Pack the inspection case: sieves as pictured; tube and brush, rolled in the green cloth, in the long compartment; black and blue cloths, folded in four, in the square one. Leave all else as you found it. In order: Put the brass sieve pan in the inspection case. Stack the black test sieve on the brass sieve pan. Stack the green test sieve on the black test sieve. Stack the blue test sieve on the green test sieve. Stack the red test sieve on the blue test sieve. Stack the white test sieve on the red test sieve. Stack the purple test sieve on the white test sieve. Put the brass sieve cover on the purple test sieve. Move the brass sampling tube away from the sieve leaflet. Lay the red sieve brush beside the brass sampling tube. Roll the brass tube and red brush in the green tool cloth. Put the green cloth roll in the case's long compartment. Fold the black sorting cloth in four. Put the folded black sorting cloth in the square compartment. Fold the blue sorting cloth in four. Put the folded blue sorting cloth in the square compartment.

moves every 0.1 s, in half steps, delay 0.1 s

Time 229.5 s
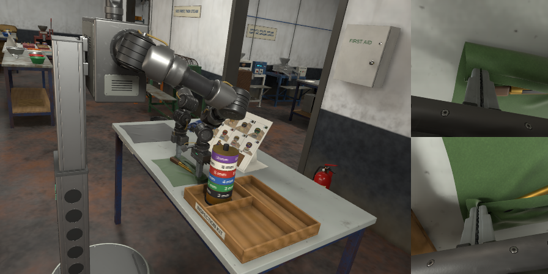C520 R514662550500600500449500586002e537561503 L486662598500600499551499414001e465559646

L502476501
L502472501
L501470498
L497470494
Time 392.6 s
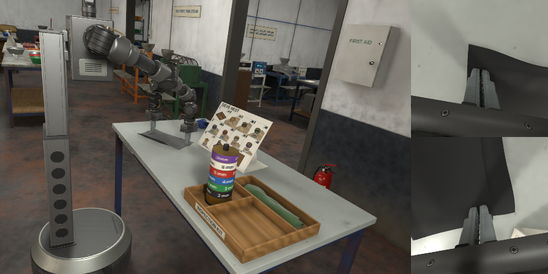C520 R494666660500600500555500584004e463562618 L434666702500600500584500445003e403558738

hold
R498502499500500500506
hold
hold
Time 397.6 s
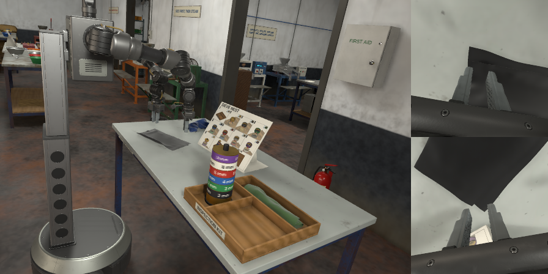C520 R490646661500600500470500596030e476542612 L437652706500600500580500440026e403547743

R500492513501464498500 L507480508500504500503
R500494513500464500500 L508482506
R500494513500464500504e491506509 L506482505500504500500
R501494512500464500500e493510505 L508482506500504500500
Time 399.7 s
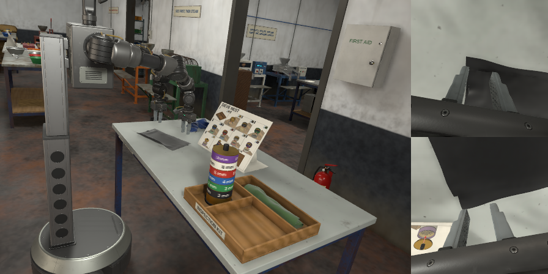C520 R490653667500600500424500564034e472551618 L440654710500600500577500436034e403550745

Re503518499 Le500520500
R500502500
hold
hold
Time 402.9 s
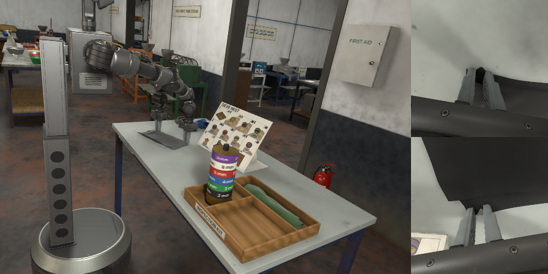C520 R492666669501600500419500559010e465565622 L442666707500600500576500435010e406562741

R496506504499500502497 L504506497500500500497
R494506504 L504506496
R496506504500500500495 L504506497500500500495
R495506502 L504506497
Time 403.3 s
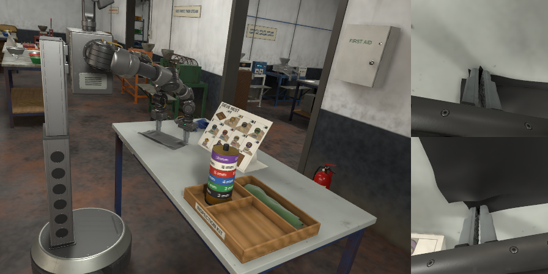C520 R491666669500600500419500559000e464565623 L443666707500600500576500435000e406562740

R497506501 L504506497
hold
hold
hold
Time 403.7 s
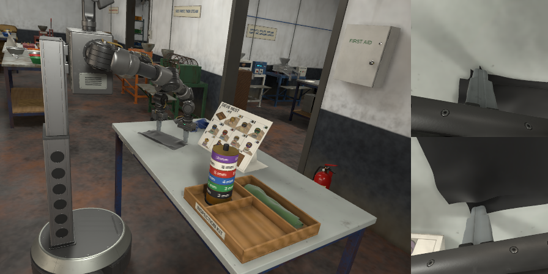C520 R491666669501600500419501559000e465565622 L443666707500600500576500435000e406562740

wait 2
R500506500499500502510 L499504502499500502510
R503504499499500502514 L496504503499500502514
R504504496 L496504504
R505504494 L495504506500500500516
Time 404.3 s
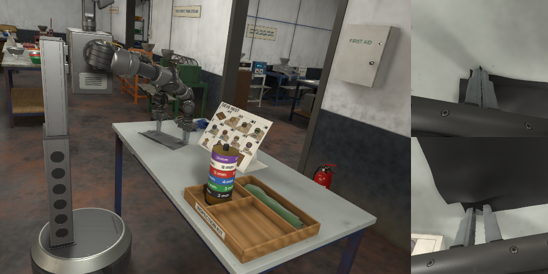C520 R491666669500600500419500559014e464566623 L443666707499600500576500435013e406562740

L496504504
R504504497
R504504497
R503504499500500500503
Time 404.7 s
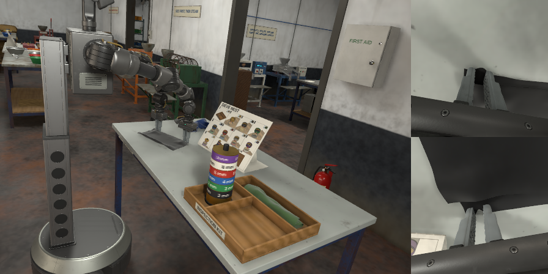C520 R492666669500600500419500559014e465565622 L443666707500600500576500435016e406562741

hold
hold
R501504498500500500497
hold
hold
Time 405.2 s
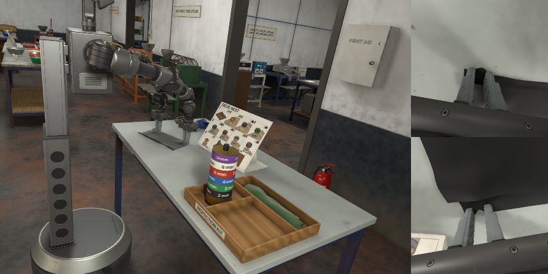C520 R492666669500600500419500558017e465565622 L443666707500600500576500435016e406562741

hold
R497504501500500500497 L499500502
R497504501500500500495 L499498502502500501503
R496504503 L499494502
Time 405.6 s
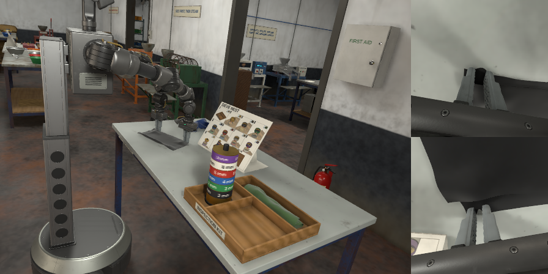C520 R492666669500600500419500558009e465565622 L442666708500600500576500435016e406561741

R496504503500500500497 L500494500500500500518
R495504502 L499494502
R495504502 L496496504500500500517
R495504502 L495498506
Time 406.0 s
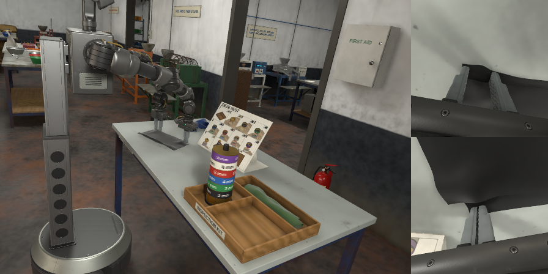C520 R492666669500600500419500558001e465565622 L442665708500600500576500435034e406561741

L494500504
R497504501 L496500503
hold
hold
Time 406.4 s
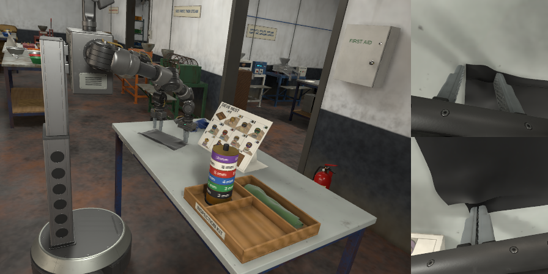C520 R491666669500600500419500558001e465565622 L441665708500600500576501435048e405561742

hold
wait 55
L509500496500502500497
L516500490500504500500
L516504490500504500500
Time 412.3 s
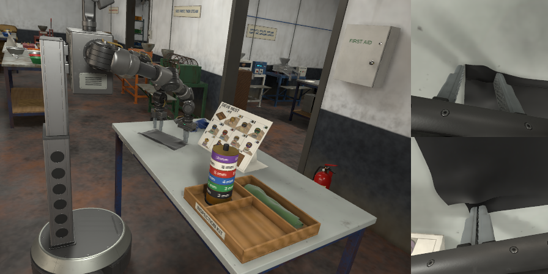C520 R491666670500600500419500558001e464565623 L443665708500600500575501434045e406561741

L508506497
L502508501
L500508500
hold
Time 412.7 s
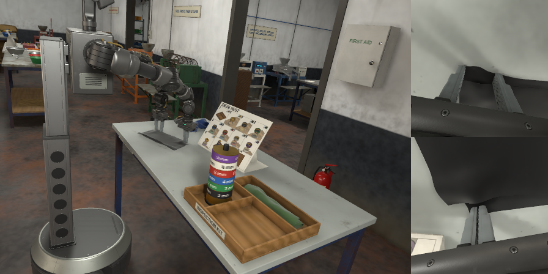C520 R491666670500600500419500558001e464565623 L443666707500600500574501433045e406561740

L500504500
hold
L500504500500500500497
hold
L501504498500500500495
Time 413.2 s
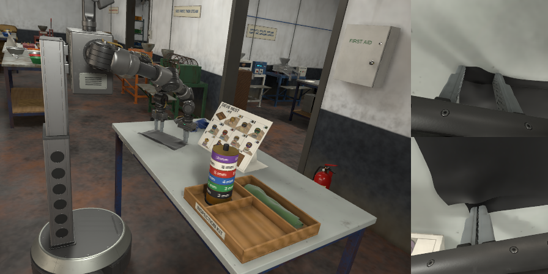C520 R491666670500600500419500558001e464565623 L444666707500600500574500433042e406562740

L502504496
L504504497499500502497
L504504497
L504504497500500500497
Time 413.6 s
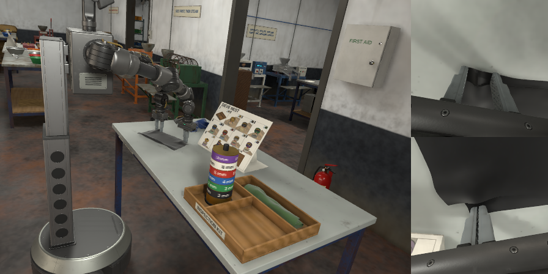C520 R491666670500600500419500558001e464565623 L444666707500600500574500433037e407562740

hold
L502504496500500500497
L504504497
L504504497500500500497
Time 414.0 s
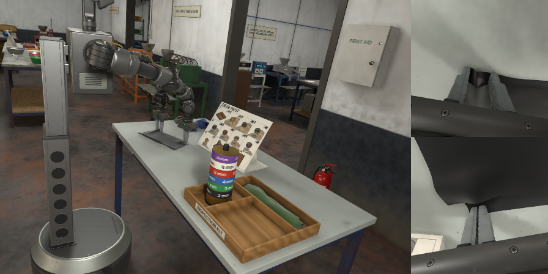C520 R491666670500600500419500558001e464565623 L444666706500600500574500433031e407562739

L504504497
L504504497500500500497
hold
L504504497500500500497
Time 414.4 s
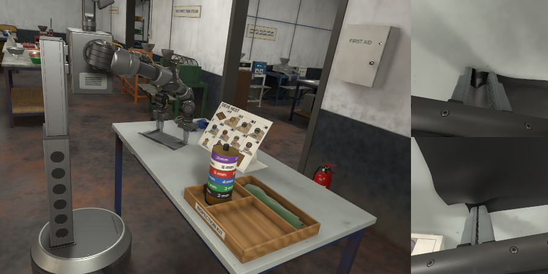C520 R491666670500600500419500558001e464565623 L445666706500600500574500433025e408562738

hold
L504504497500500500497
hold
L504504497500500500497
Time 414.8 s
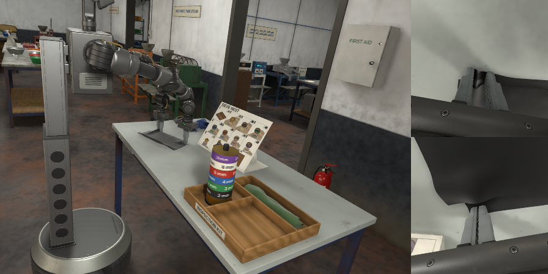C520 R491666670500600500419500558001e464565623 L446666705500600500574500433019e408562738

hold
L502504496500500500497
L502504496
L504504496500500500497
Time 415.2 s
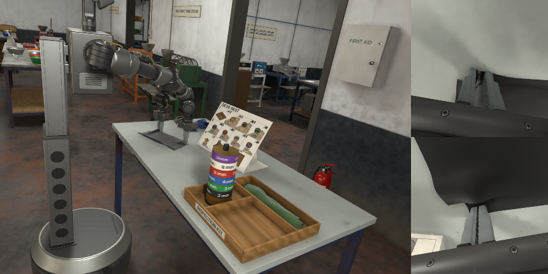C520 R491666670500600500419500558001e464565623 L446666705500600500574500433013e408562738

hold
L504504497499500502497
L502504496
L502504496500500500497
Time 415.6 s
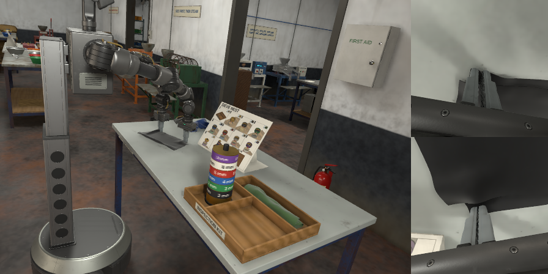C520 R491666670500600500419500558001e464565623 L447666704500600500574500433006e409562737

L502504496
L504504497500498500504
hold
hold
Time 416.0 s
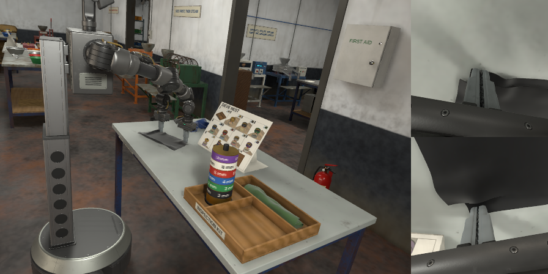C520 R491666670500600500419500558001e464565623 L447666704500600500574500433002e409562736

hold
L500504500500500500495
hold
hold
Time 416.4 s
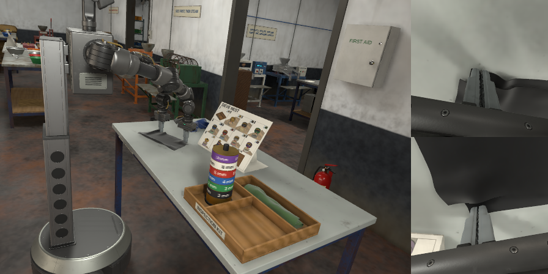C520 R491666670500600500419500558001e464565623 L448666704500600500574500433003e410562736

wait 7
R498500499 L500500500
R498496499 L500496500
R500488500 L500488500
R500480500 L499482502
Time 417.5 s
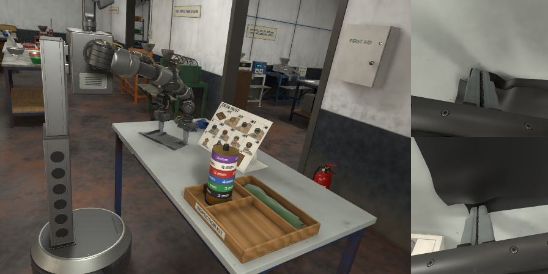C520 R491666669500600500419500558001e465565622 L448666704500600500574500433002e410562736

R498472499 L498472499
R496466496 L496466496
R496458494 L496458494
R496458494 L496458496
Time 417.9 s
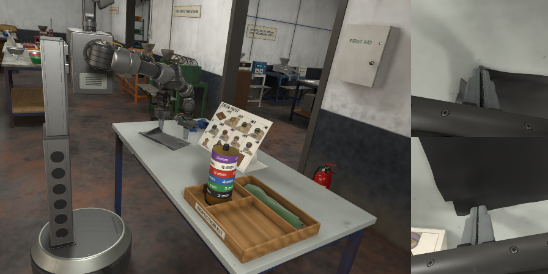C520 R491660669500600500419500558001e470559619 L447660703500600500574500433002e409558738

R497470496 L497470496
hold
L498500499
hold
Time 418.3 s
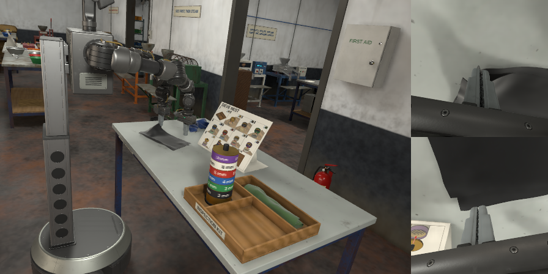C520 R490655669500600500419500558001e472556618 L447656703500600500574500433002e409555739

hold
R501500498
hold
R502500496 L501500498
hold
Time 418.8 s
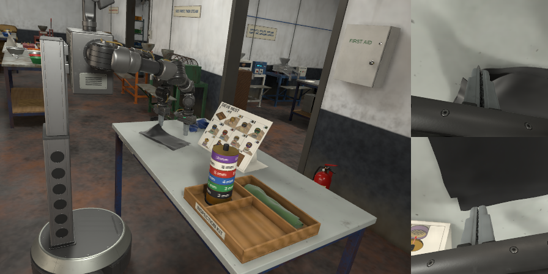C520 R490656668500600500419500558001e472556618 L447656703500600500574500433002e409555739

hold
hold
R504506500500502500524
R509516500500502500540
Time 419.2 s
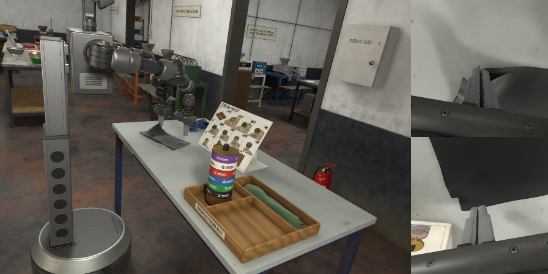C520 R491656668500600500419500559001e472556618 L447656703500600500574500433002e409555739

R511526501500502500540
R511530501500500500539
R506532501
R503528499
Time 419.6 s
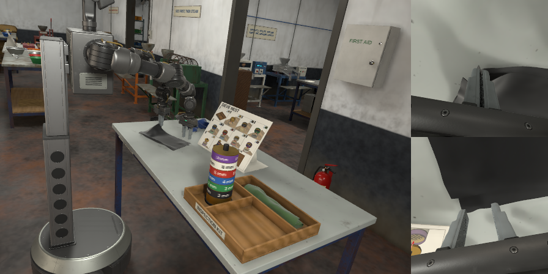C520 R493661668500600500419500559045e469560620 L447656703500600500574500433002e409555739

R500524500
R500520500
R500516500
R500512500
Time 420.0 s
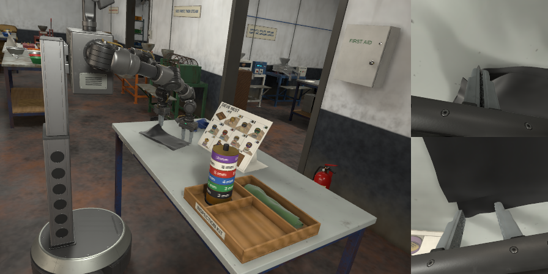C520 R493666668500600500419500559048e466565621 L447656703500600500574500433002e409555739

R500508500
R500506500
hold
R500504500500500500497
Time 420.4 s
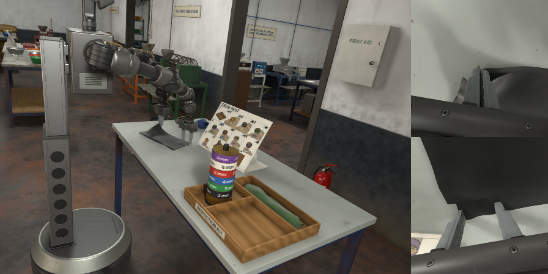C520 R493666668500600500419500559048e465566622 L447656702500600500574500433002e409555739

R497506501
R497504501500500500494
R495504502
R497504501500500500497
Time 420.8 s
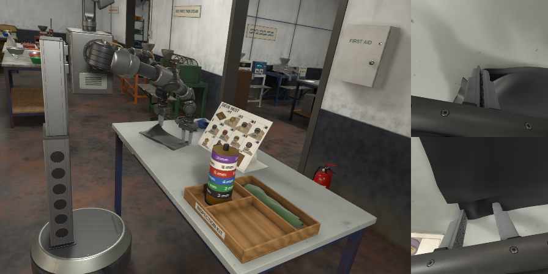C520 R493666668500600500419500559042e465566622 L447656702500600500574500433002e409555739

R495504502
R495504502500500500497
hold
R496504503500500500497
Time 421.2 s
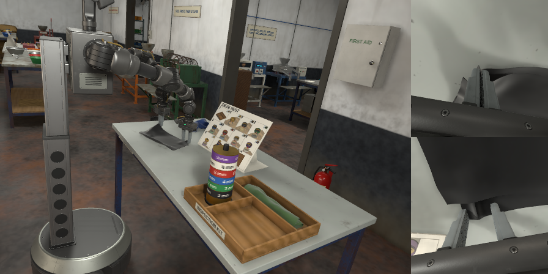C520 R492666669500600500419500559036e465565622 L447656702500600500574500433002e409555739

R495504502
R495504502500500500497
R495504502
R496504503500500500497
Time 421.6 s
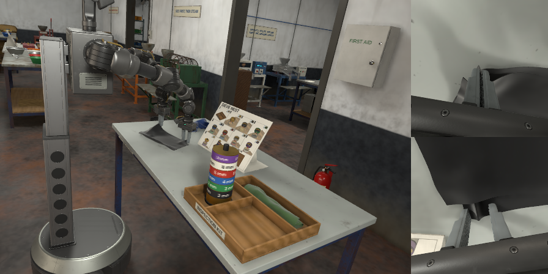C520 R491666669500600500419500559030e465565622 L447656702500600500574500433002e409555739

R495504502
R495504502500500500497
hold
R497504501
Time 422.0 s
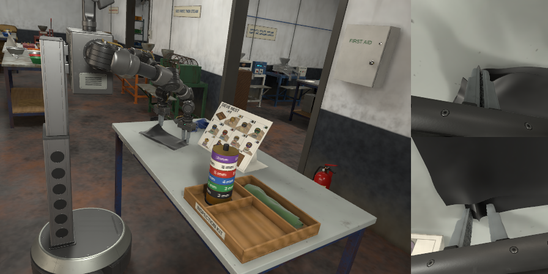C520 R491666670501600500419500559024e465565622 L447656702500600500574500433002e409555739

R497504501
hold
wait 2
R496504500500500500497
R496504500500500500494
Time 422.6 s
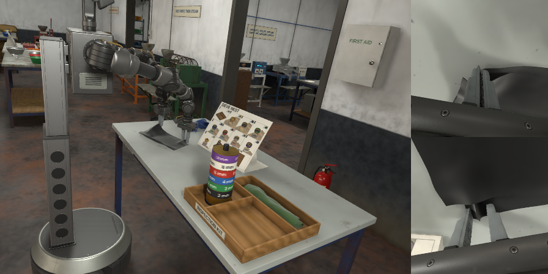C520 R491666670501600500419500559024e465565622 L447656702500600500574500433002e409555739

R495506502
R497504501499500502497
R496504503
R497506501500500500497
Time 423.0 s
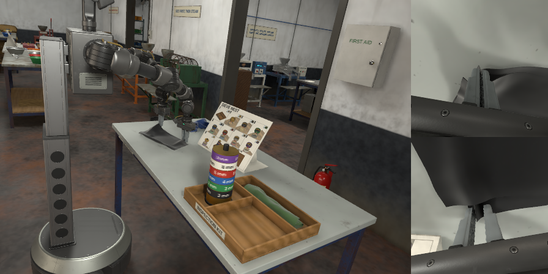C520 R490666670500600500419500559015e464566623 L447656702500600500574500433002e409555739

R495504502
R495504502500500500496
R495506502
R495506502500500500497
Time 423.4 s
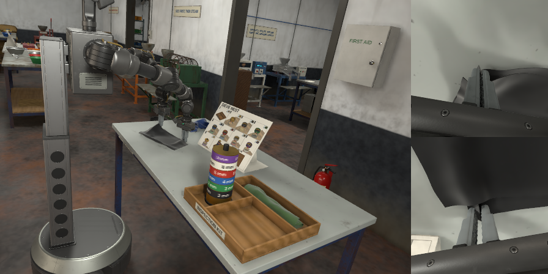C520 R489666671500600500419500559009e464565623 L447656702500600500574500433002e409555739

R494504504
R494504504500500500504
hold
hold
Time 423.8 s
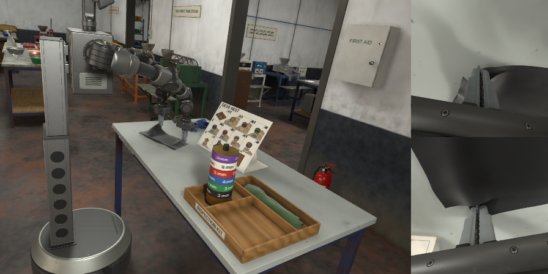C520 R489666671501600500419501559003e463565624 L447656702500600500574500433002e409555739

R497504501499500502495
hold
hold
hold
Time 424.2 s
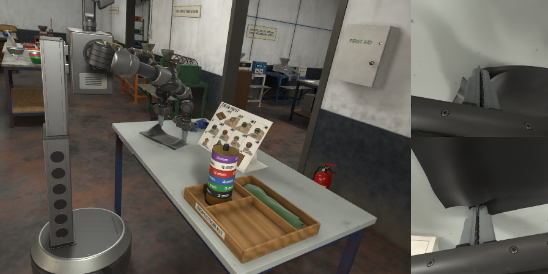C520 R488666672500600500419500559003e463566624 L447656702500600500574500433002e409555739

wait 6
R498502499 L500498500
R498496499 L500496500
R498490499 L500488500500498500500
R498480499 L499478497500496500500e504480500
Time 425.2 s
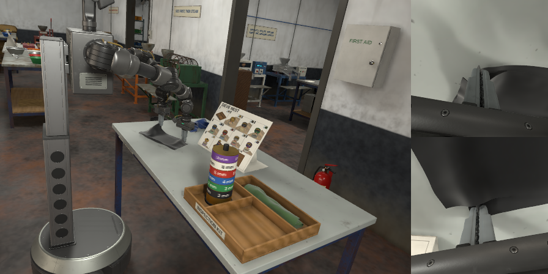C520 R488666672500600500419500559003e464565624 L447655703500600500575500433002e409555739

R498462499 L498464495500490500500
R499444497 L497454492502486501500
R498434495500502500500 L494446490502488501500
R499430493 L492440489499494502500
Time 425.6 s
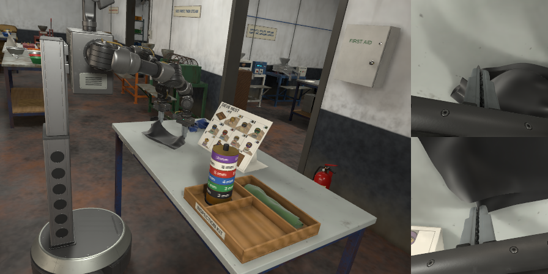C520 R488656671500600500420500559003e469557620 L446647701500600501579500439002e410549740

R497428492 L489438490499496502500
R495428493 L489438490
R490430493 L490438488500498500500e501446503
R491432491500498500500 L490440488500498500500e502436496
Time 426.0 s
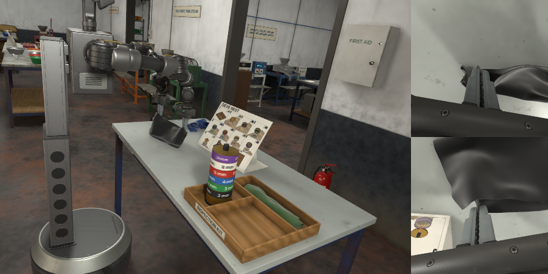C520 R487643670500600500420500560003e475547616 L444635699500600500580500441002e409541741

R492430489 L492440489e503432495
R490430488 L491440491e497434496
R491428491499498502500 L496438496500498500500e496434494
R492432494 L495442497e494442495
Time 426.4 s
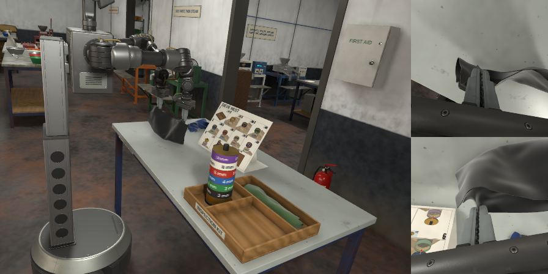C520 R486631668501600501419500559003e477539613 L443624698500600500581500441002e409531740

R497428496500498500500 L500438500
R498432499500498500500e496440494 L501440503
R501432503e490438502 L503438504499498502500
R504430506e487440504 L504438504e488444494
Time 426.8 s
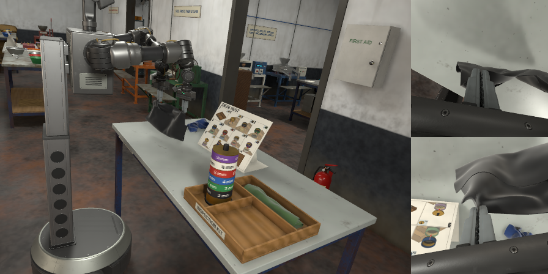C520 R485617668501600501419500558003e478529610 L443613698500600500581500442002e407520740

R504426509500498500500 L504438504e485432490
R505430507e482446504 L504440504e485440490
R505430507e478442507 L504440504500498500500e483452494
R507432508500498500500e478448509 L507438508
